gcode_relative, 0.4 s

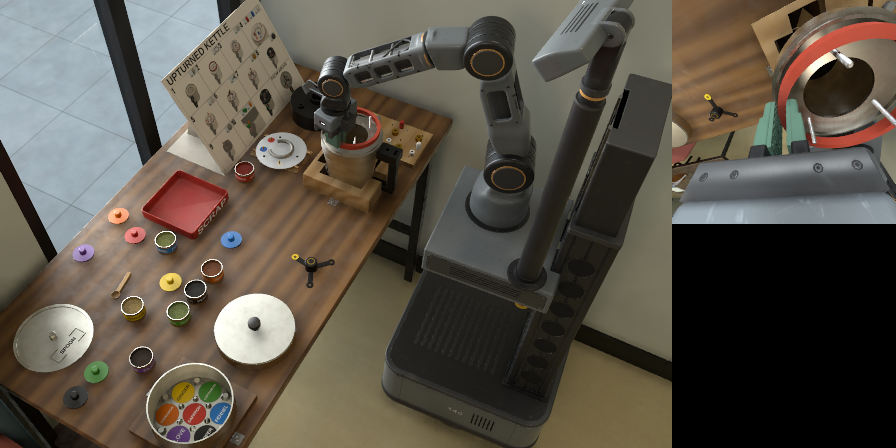R 461 84 196, 1 -1 -100, -25 -97 1, 9. Base. Camera -59 1211 1420, 26 -57 -78, -91 -42 0

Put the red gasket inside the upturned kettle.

G91 G1 X0.5 Y-0.1 Z-13.6 A0.0 B0.0 C0.0 S0.3
